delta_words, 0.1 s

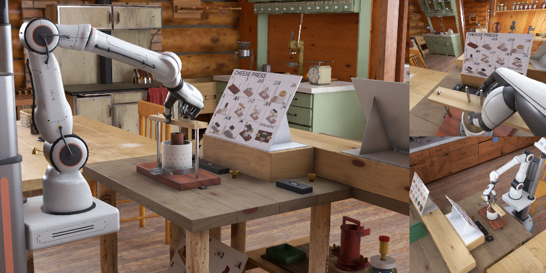R -100 341 2185, -30 82 48, 84 -1 54, 29, tips 21 32 176, 21 100 178, 9 64 89, -15 61 80, -31 59 72. Base. Camera 567, 0 18 98, 100 0 0

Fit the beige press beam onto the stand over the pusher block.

R down 5 away 1 tipaway 0 close 16t503532491i505468491m500500500r500501500l501500500
